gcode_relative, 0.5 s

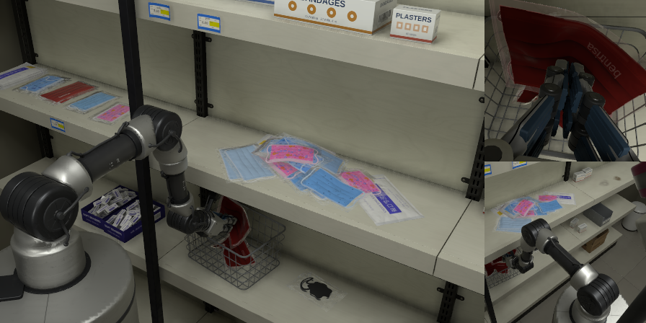R 489 -458 190, 59 -59 -55, -78 -60 -19, 3. Camera -992 -227 1270, 85 -16 -49, -18 -98 0

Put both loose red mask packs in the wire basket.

G91 G1 X44.8 Y-27.6 Z-57.8 A1.4 B1.7 C1.3 S4.6
